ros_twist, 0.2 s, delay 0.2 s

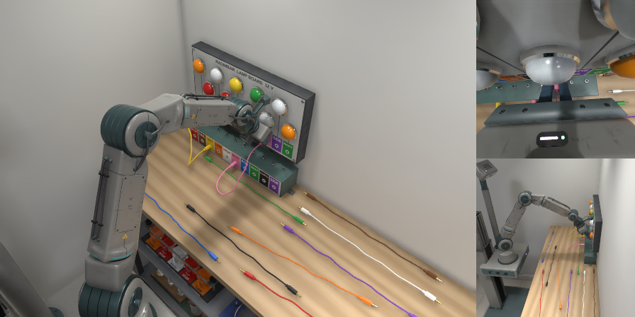R 706 107 166, 58 1 -81, 1 -100 0, 12. Base. Camera -47 -486 960, 54 50 -68, 69 -72 1

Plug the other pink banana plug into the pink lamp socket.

twist: {linear: {x: 0.000, y: 0.000, z: 0.000}, angular: {x: 0.00, y: 0.02, z: 0.00}}
gripper: {position: 0.000}
cmd_vel: {linear: {x: 0.000, y: 0.000}, angular: {z: 0.00}}
